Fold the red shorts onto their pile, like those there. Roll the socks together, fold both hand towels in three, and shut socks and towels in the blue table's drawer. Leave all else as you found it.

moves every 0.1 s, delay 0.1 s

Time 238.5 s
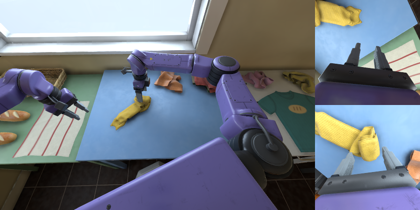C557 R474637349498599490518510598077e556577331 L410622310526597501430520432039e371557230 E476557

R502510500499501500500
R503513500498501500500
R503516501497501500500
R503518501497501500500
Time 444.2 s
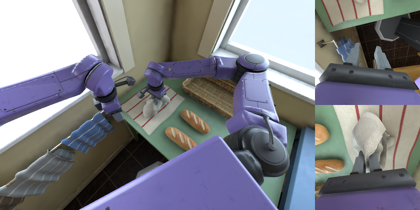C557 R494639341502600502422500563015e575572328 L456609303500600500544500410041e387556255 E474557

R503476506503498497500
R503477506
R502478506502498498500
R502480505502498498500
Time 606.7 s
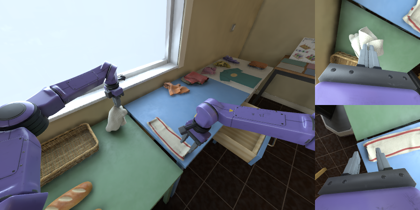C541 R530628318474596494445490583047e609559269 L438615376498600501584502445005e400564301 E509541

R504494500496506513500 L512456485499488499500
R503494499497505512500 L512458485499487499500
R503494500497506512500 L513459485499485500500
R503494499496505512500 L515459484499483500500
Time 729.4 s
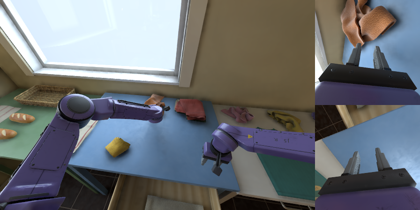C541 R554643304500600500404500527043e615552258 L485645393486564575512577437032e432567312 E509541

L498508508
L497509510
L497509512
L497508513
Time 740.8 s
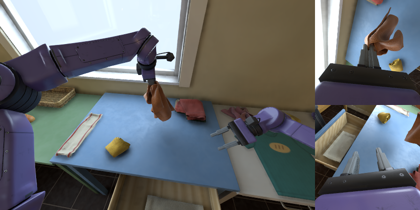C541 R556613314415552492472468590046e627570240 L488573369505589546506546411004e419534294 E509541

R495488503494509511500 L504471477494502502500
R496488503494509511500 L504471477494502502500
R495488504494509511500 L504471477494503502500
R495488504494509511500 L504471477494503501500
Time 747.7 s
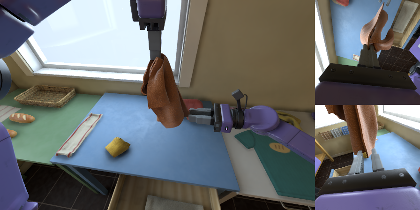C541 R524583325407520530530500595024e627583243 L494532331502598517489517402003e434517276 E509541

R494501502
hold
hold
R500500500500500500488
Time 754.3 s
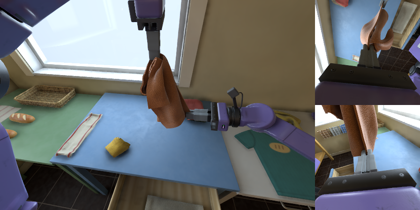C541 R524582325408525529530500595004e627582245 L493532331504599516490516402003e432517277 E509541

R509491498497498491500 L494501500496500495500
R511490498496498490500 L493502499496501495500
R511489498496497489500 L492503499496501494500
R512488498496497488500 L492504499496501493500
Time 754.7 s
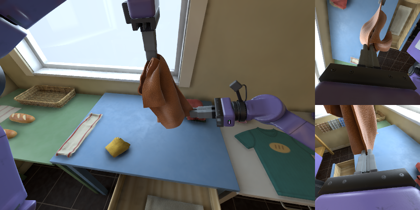C541 R527579324410536526528501596004e626578245 L491533331510599512490513401003e428518278 E509541

R512487497496497487500 L492504500495500493500
R512485497495497486500 L492505500495500493500
R513484497495497485500e494487513 L492505500494500493500
R513483497494497485500e492486516 L492505499494501492500
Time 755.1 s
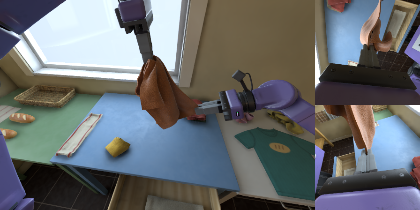C541 R531576324415548521525502597004e626575247 L489534331517598507491509401003e424520279 E509541

R513482497495497485500e491484516 L492506499494501491500
R512482497494497484500e490478515 L492507499494501491500
R512481498495496484500 L493507499494500491500
R512480497494496484500 L494508499494500491500
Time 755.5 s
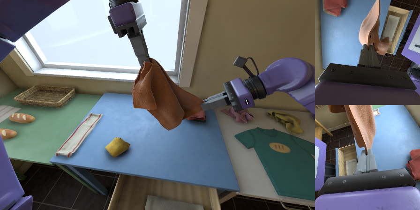C541 R535570323423563515522504597004e623570252 L487536330526597501490504401003e417523281 E509541

R511480497494496484500 L494508499494500492500
R511480498494497484500 L495509499494501492500
R510480498495497484500 L496509499494501492500
R509480498495497485500 L496509498494501491500
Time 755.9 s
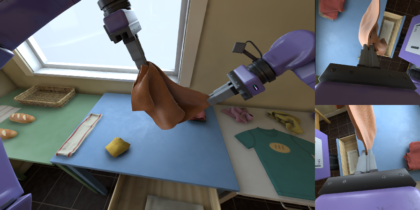C541 R539563322437577507519507598004e617559258 L485539330536593494490498401003e410528284 E509541

R508480498495496485500 L497509498494501492500
R507480498495497486500 L498508498495500492500
R506480498495497486500 L498509499495500492500
R505481498495497487500 L499508499495500493500
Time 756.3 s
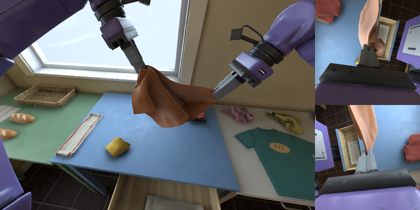C541 R541557321449586500516509598004e611550261 L484542330544589489489493401003e405532286 E509541

R505483498496497487500 L499508498495501493500
R504485499496497488500 L500508499496501494500
R504486499496498489500 L501507498496501494500
R503487499496498490500 L501506499496500495500
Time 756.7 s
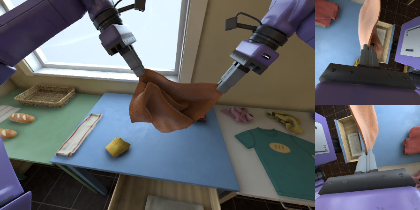C541 R543552321462592495515512598004e604542263 L484545329550585484487489401003e402536287 E509541

R502487499497498491500 L501506498496500495500
R502488499498498492500 L501505499497500496500
R501490499498499494500 L500504499498500496500
R501493499499499496500 L500503499
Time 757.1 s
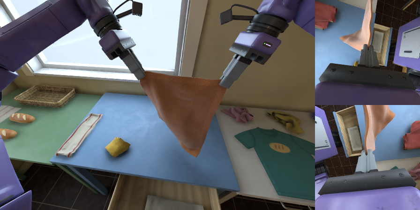C541 R544548321470595491514513598004e600537263 L484547329554582482487487402003e400538287 E509541

hold
R501499500500500499500
hold
hold
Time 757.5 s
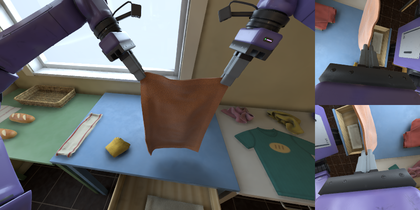C541 R544547321472596491514514598004e597535263 L484547329555581481487486402003e399539287 E509541

hold
hold
hold
hold
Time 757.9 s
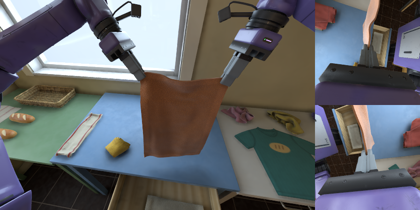C541 R544547321472596491514514598004e597535263 L484547329555581481487486402003e399539287 E509541

hold
hold
hold
hold
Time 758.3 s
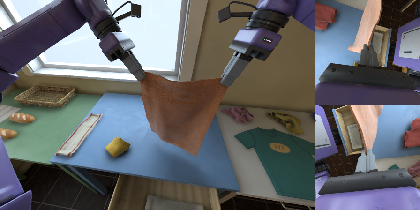C541 R544547321472596491514514598004e597535263 L484547329555581481487486402003e399539287 E509541

hold
hold
hold
hold
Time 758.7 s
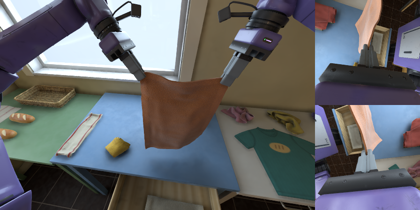C541 R544547321472596491514514598004e597535263 L484547329555581481487486402003e399539287 E509541

hold
hold
hold
hold
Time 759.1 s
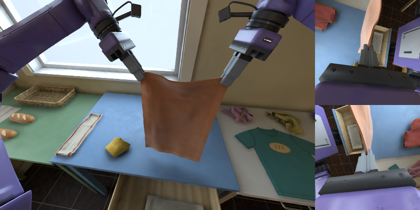C541 R544547321472596491514514598004e597535263 L484547329555581481487486402003e399539287 E509541

hold
hold
hold
hold
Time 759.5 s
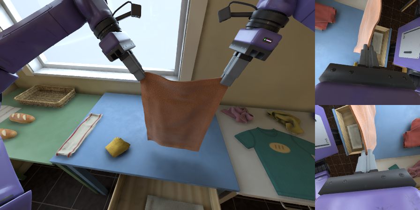C541 R544547321472596491514514598004e597535263 L484547329555581481487486402003e399539287 E509541

hold
hold
hold
hold
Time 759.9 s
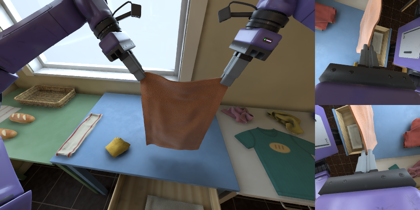C541 R544547321472596491514514598004e597535263 L484547329555581481487486402003e399539287 E509541

hold
hold
hold
hold
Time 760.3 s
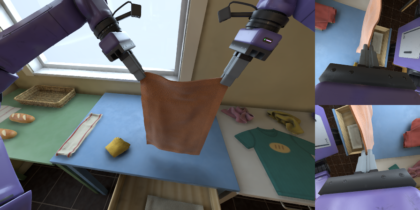C541 R544547321472596491514514598004e597535263 L484547329555581481487486402003e399539287 E509541

hold
hold
hold
hold
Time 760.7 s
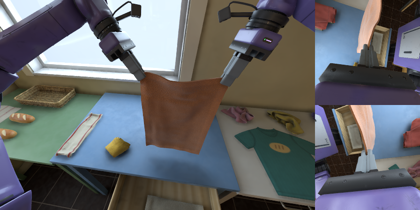C541 R544547321472596491514514598004e597535263 L484547329555581481487486402003e399539287 E509541

hold
hold
hold
hold
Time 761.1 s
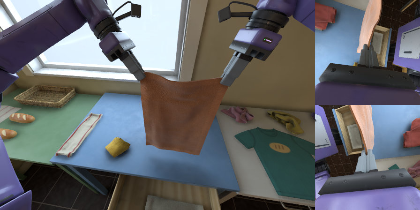C541 R544547321472596491514514598004e597535263 L484547329555581481487486402003e399539287 E509541

hold
hold
hold
R499499502501500500500 L499499502
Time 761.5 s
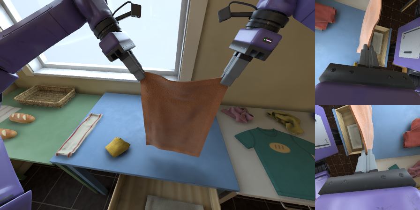C541 R544547321472596491514514598004e597535263 L484547329555581481487486402003e399539287 E509541

R498499506502500500500 L498499506502500500500
R496498511504500499500 L495498511504500500500
R495498515505499499500 L493498515505500500500
R494498518507499499500 L492498518507500500500
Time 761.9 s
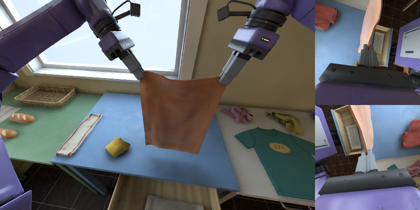C541 R543547324473596494514510598004e595534264 L483547332555582484487490401003e399539288 E509541

R493498520508500499500 L491498520507500500500
R493498522508500499500 L492498521508500499500
R494498522508500499500 L492498522508500499500
R494498523509500499500 L492498522509500499500
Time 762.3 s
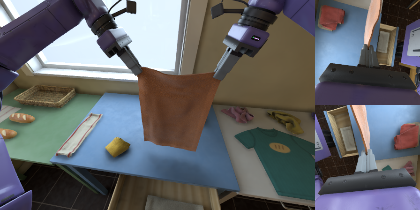C541 R541546330474597501514502599004e592534266 L481546338556582490487498401003e400539288 E509541

R494498523509500499500 L492498523509500500500
R495499523509500499500 L493498522509500500500
R496499522509500499500 L495499522509500500500
R497499522509500499500 L495499523509500500500
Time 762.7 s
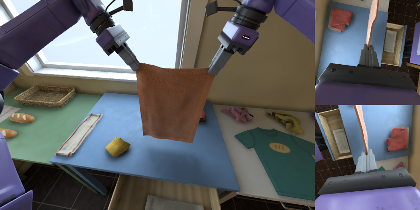C541 R539546337475596510514493599004e590534269 L478546345556583498486507401003e401539288 E509541

R497499522509500499500 L496500523509500499500
R498499522509500499500 L496499523509500499500
R498499522508500499500 L497500522509500499500
R500499523508501499500 L499499522509500500500
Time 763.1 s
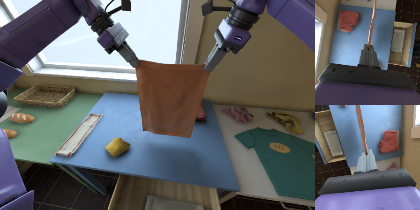C541 R538546344476595520513483598004e588535270 L477546353557582506486516402003e402539289 E509541

R501499522508500499500 L500499522509500500500
R502500522509500498500 L502499522508500500500
R502500522508500499500 L502500522508499499500
R502500522508500499500 L502501522508499499500
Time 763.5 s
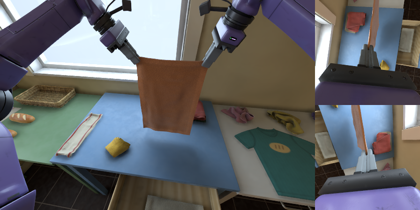C541 R538545352478593528513475596004e586536272 L477545360557581513486525404003e404539291 E509541

R502501522507500499500 L502502522508500499500
R502502522508500499500 L502502522508500499500
R503503521507500499500 L502502522507500499500
R503503522508501499500 L503503522507500499500
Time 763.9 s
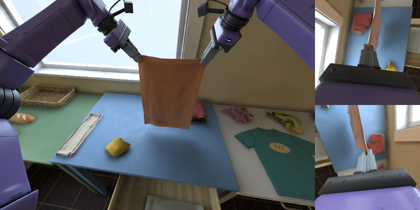C541 R539546358478591534513468594004e585536274 L478546366557580519487532406003e405540292 E509541

R503504522507500499500 L503503522508500498500
R503504522508500499500 L503504523508500498500
R502504522507500499500 L502505523508500498500
R502504520507500499500 L502505521507500499500
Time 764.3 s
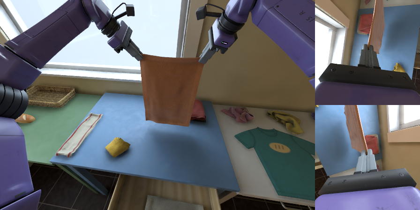C541 R540547365479589541513461591004e583538276 L479547373559577525487539409003e407541294 E509541

R502504519506500499500 L502504519507500499500
R502503515506500499500 L501503516
R502502512 L501502512504499500500
L501501507503499500500
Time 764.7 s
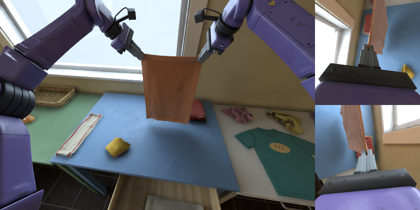C541 R540548371480586547512455588004e583540277 L479549379559575530487545412003e409543296 E509541

hold
R500500501501500500500
hold
hold
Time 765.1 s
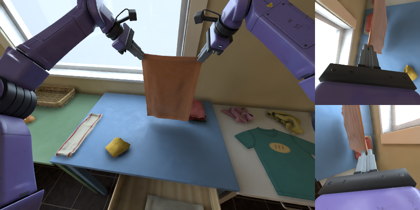C541 R541549372480585548512453588004e582541278 L479549380559574532488547412003e409543297 E509541

L500500500
hold
hold
hold
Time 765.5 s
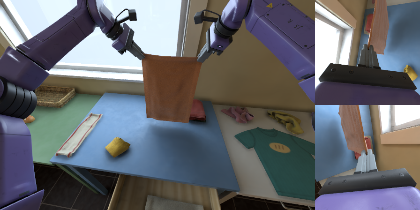C541 R541549372480585548512453587004e583541278 L479549380559574532488547412003e409543297 E509541

R500503502 L500503502
R501507504 L500506505
R501512506 L501512507
R501516507 L501516507
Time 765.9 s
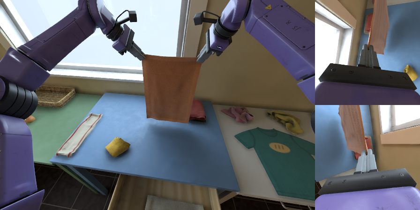C541 R541550373480585549512453587004e583541278 L480551382559574532488547412003e409544298 E509541

R501520503 L500520502
R500523497499500500500 L499522497
R499523489 L499523490499500500500
R498523484498500500500 L498523485
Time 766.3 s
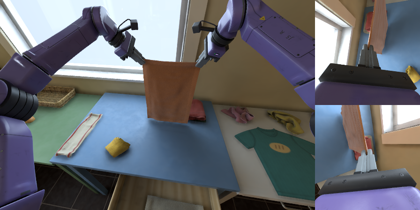C541 R541557373480586548512454588004e587544278 L480557381559574531488547412003e406547297 E509541

R498522482498500500500 L498522482498501500500
R498522481497500501500 L498521481497501500500
R498521481497500501500 L498521481
R498520480497500501500 L498520480497500501500
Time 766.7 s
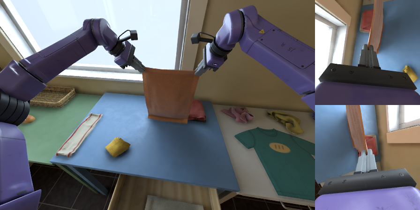C541 R540564368480587546513456589004e593547276 L479564376559575529488544411003e400550295 E509541

R498519479497500500500e516510495 L498520479497500501500
R498519478497500500500 L498519478497500501500
R498519478496500500500 L497518478497500500500
R497518478 L497518478497500500500
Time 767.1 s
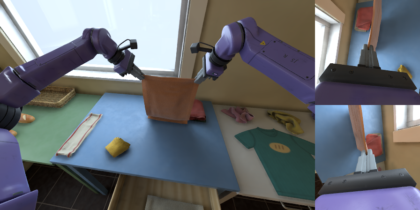C541 R540571361480588543513459590004e599550274 L478571369559576527488541410003e394552293 E509541

R497519478496500500500 L497518478497500500500
R497518478 L497518477497500501500
R498518477497500501500 L498518477497500501500
R498518477497500501500 L498518477497500501500
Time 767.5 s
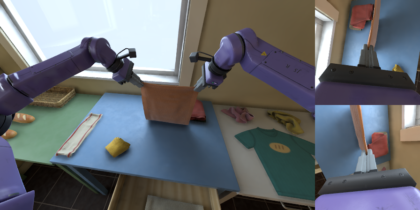C541 R539577354480589540513462591004e603552272 L477577362558577525488538409003e389554290 E509541

R498518477497500501500 L498518477497500500500
R498519478496500500500 L497518478497500500500
R498519478496500500500 L497519478496500500500
R497519478495500500500 L497519478495500501500
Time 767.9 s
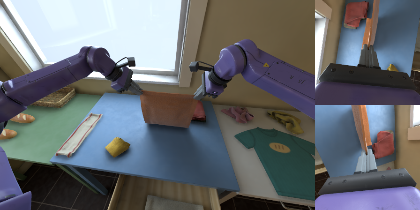C541 R538582347479590537513465593004e607555269 L477582355558578522488536407003e385557287 E509541

R498519478495500501500 L498519478495501501500
R498519478495500501500 L498519478495501501500
R498519478495500501500 L498519478495500501500
R497519478495500501500 L498519478495500501500
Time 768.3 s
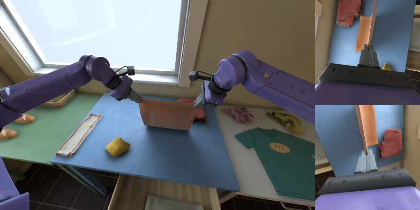C541 R537588341478592533514469594004e609556267 L476588349557580518487531406003e383558285 E509541

R497519478494500501500 L497519478494500501500
R498519478494500501500 L497519478494500501500
R498519478494500500500 L497520478494500501500
R498519478495500500500 L498520478494500501500
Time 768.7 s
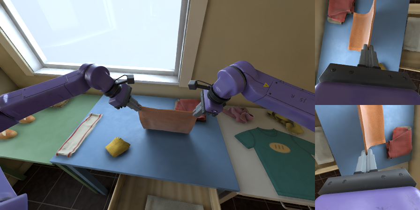C541 R537595333477593527514475596004e612559265 L475595341557581513487525404003e379561282 E509541

R497519478495499500500 L498519478495500500500
R497519478495500501500 L498519478494500500500
R498519479494500501500 L497519479495500501500
R498519479494500501500 L498519479494500501500
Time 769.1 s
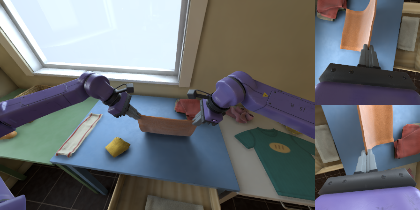C541 R536600327477595523514480597004e614561264 L475600335557582510487520403003e377563280 E509541

R498520479494500501500 L498519479494500501500
R498520478494500501500 L498519478493501501500
R498520478494500501500 L497519478493501501500
R498519478493500501500 L497520478492500501500
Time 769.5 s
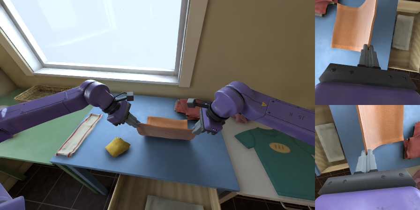C541 R535607319476596516514487598004e616564262 L474607328555583503486513402003e375566277 E509541

R498519478493500501500 L497520478492500501500
R497520478492500501500 L498520478492500501500
R497520478492500501500 L498519478492500501500
R498520478492500501500 L498519478492500501500
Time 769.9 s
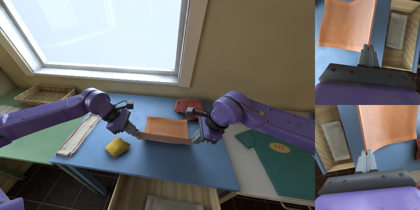C541 R534613313475596508514495599004e617566261 L473613321555584496486505401003e373568276 E509541

R498519478492500501500 L497520478492500501500
R498519479493500501500 L497520479493500501500
R497520479492500501500 L497520479492500502500
R497521479492500501500e503513499 L498520479492500502500
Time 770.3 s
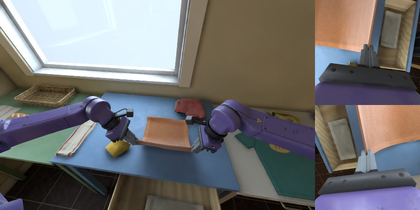C541 R533620306474596501514503599004e619569260 L472620314554584490486497401003e372571274 E509541

R498521479491500501500 L498520479491500502500
R498520480490500501500 L498520479490500501500
R498519481490499501500 L498520480490500501500
R498517483491500501500 L498518482491500501500
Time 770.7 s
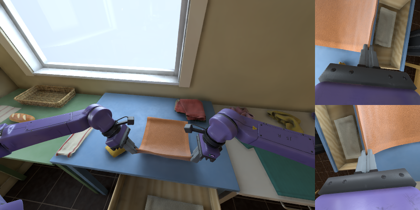C541 R533626300473596492514512598004e619572260 L472626308553583482487488402003e372572274 E509541

R498515485493500501500 L498515486493501501500
R499511489495500501500 L499511489495501501500
R500507493 L499507493
L500503496498500501500
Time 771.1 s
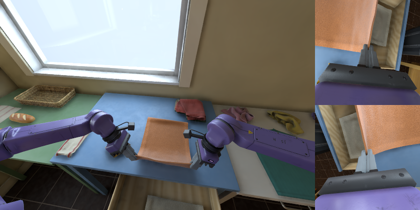C541 R532631295472595484514520597004e619575260 L471631304552582476486480403003e372573274 E509541

R500501498499500500500
L500500500
hold
R500500500
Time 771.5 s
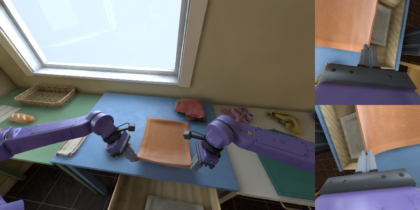C541 R532631295472595484514521597004e619575260 L471631303551582475487479403003e372573274 E509541

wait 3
R500500499499500501500 L500500498499500500500
R500500497498500501500 L500500497498500501500
R500500494496500501500 L499500495496500502500
R499500492494500501500 L499500493494501503500
